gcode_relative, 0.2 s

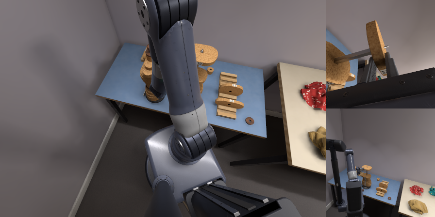R 403 -157 395, 44 -90 0, 0 0 100, 21. Base. Camera -3 133 876, 40 -14 -91, -33 -94 0

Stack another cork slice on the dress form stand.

G91 G1 X0.4 Y0.5 Z-29.2 A0.0 B0.0 C0.0 S0.2
